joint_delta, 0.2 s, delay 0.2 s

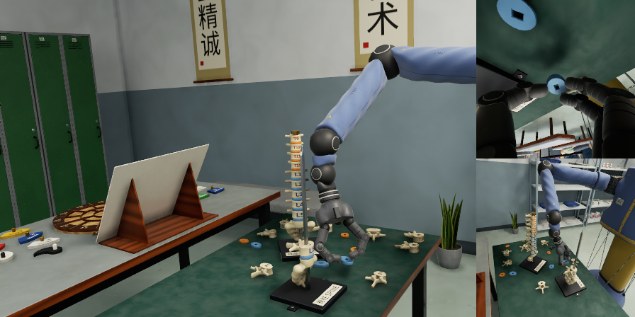R joints 100 23 -126 110 -46 21 -46, 575 4 54, -36 22 -91, -72 -68 12, 23, tips 0 -24 159, 15 24 161, -15 18 159. Torso joints 644. Base. Camera 55 1116 596, 62 -77 -18, -79 -61 -7

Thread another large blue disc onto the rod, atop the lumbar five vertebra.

R551547557553492520644485t500503499i500496499m500500500 B500500500
